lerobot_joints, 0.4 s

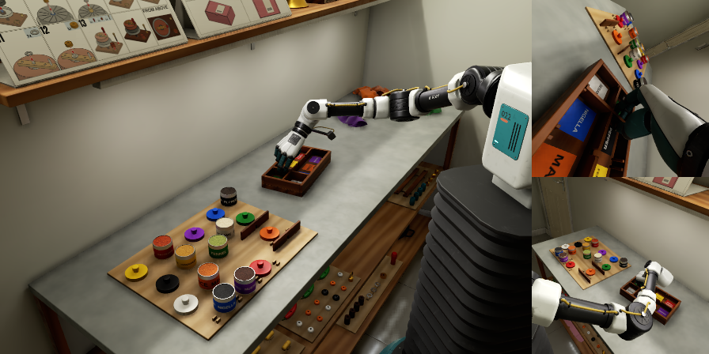R joints 9 61 74 96 -57 -81, 458 -562 47, 31 -15 -94, 63 77 9, 6, tips 15 35 124, 24 56 125, 6 56 125, -10 43 56, -22 42 51. Torso joints 350. Base. Camera 800 750 792, -18 -85 -50, -98 21 -1
{"j1.pos": 8.7, "j2.pos": 61.2, "j3.pos": 74.0, "j4.pos": 95.7, "j5.pos": -57.3, "j6.pos": -81.4, "grip.pos": 6, "thumb_x.pos": 14.7, "thumb_y.pos": 34.8, "thumb_z.pos": 124.2, "index_x.pos": 24.0, "index_y.pos": 55.6, "index_z.pos": 125.5, "middle_x.pos": 5.8, "middle_y.pos": 56.3, "middle_z.pos": 125.1, "ring_x.pos": -9.9, "ring_y.pos": 43.4, "ring_z.pos": 55.5, "little_x.pos": -21.9, "little_y.pos": 41.6, "little_z.pos": 50.5, "t1.pos": 349.6, "forward.pos": 0.0, "left.pos": 0.0, "turn_left.pos": 0.0}

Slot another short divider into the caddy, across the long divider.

{"j1.pos": 0.1, "j2.pos": 74.0, "j3.pos": 87.2, "j4.pos": 99.4, "j5.pos": -48.2, "j6.pos": -64.6, "grip.pos": 17, "thumb_x.pos": 14.7, "thumb_y.pos": 30.9, "thumb_z.pos": 124.2, "index_x.pos": 24.0, "index_y.pos": 62.2, "index_z.pos": 125.6, "middle_x.pos": 5.8, "middle_y.pos": 62.2, "middle_z.pos": 125.4, "ring_x.pos": -9.8, "ring_y.pos": 40.8, "ring_z.pos": 60.4, "little_x.pos": -20.9, "little_y.pos": 38.4, "little_z.pos": 56.1, "t1.pos": 349.7, "forward.pos": 0.1, "left.pos": 0.0, "turn_left.pos": 0.0}
